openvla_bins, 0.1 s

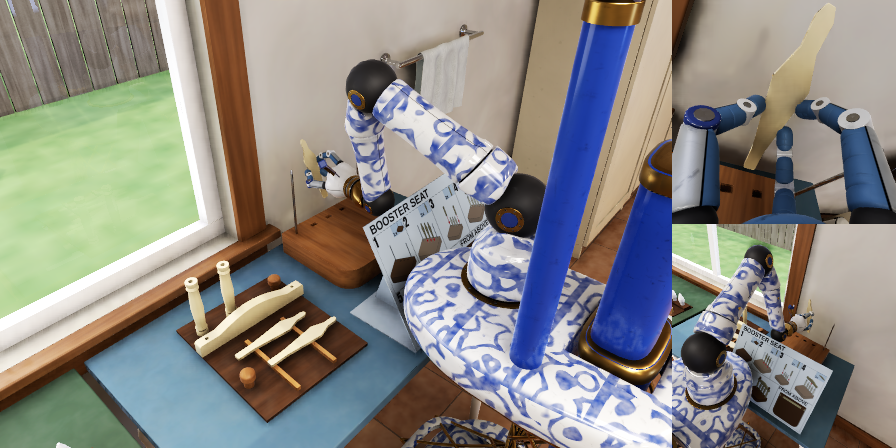R -48 -150 1401, -59 -38 71, 78 -51 37, 31, tips 0 -29 147, 17 11 145, -18 11 145. Base. Camera 867, -3 -83 -55

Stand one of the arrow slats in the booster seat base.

127 138 128 120 113 135 28 128 128 128 128 128 128 128 128 128 128 128 128
